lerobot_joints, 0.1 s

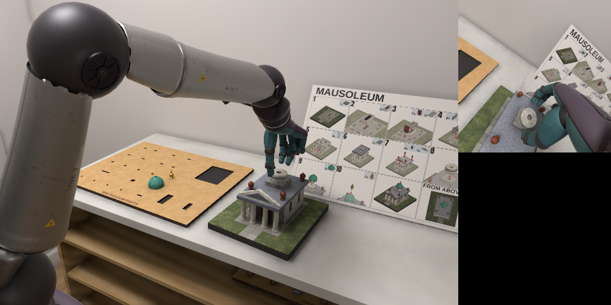R joints 59 25 46 88 -12 38 -11, 585 -180 132, 1 0 -100, 100 -7 1, 56, tips 15 11 124, 24 82 125, 7 83 125, -10 40 66, -22 39 59. Torso joints 520. Base. Camera -121 -458 486, 79 46 -40, 50 -86 0
{"j1.pos": 58.9, "j2.pos": 25.0, "j3.pos": 46.1, "j4.pos": 88.4, "j5.pos": -11.5, "j6.pos": 37.6, "j7.pos": -10.5, "grip.pos": 58, "thumb_x.pos": 15.4, "thumb_y.pos": 11.4, "thumb_z.pos": 124.1, "index_x.pos": 23.9, "index_y.pos": 81.9, "index_z.pos": 125.2, "middle_x.pos": 6.9, "middle_y.pos": 82.7, "middle_z.pos": 124.8, "ring_x.pos": -10.0, "ring_y.pos": 39.7, "ring_z.pos": 65.7, "little_x.pos": -21.7, "little_y.pos": 38.8, "little_z.pos": 59.2, "t1.pos": 520.0, "forward.pos": 0.0, "left.pos": 0.0, "turn_left.pos": 0.0}

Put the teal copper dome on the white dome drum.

{"j1.pos": 56.1, "j2.pos": 20.4, "j3.pos": 46.4, "j4.pos": 91.6, "j5.pos": -11.1, "j6.pos": 37.8, "j7.pos": -6.3, "grip.pos": 59, "thumb_x.pos": 15.5, "thumb_y.pos": 11.5, "thumb_z.pos": 124.2, "index_x.pos": 23.9, "index_y.pos": 82.1, "index_z.pos": 125.2, "middle_x.pos": 6.8, "middle_y.pos": 82.8, "middle_z.pos": 124.8, "ring_x.pos": -10.0, "ring_y.pos": 39.8, "ring_z.pos": 65.3, "little_x.pos": -21.5, "little_y.pos": 38.8, "little_z.pos": 59.3, "t1.pos": 519.9, "forward.pos": 0.0, "left.pos": 0.1, "turn_left.pos": 0.0}
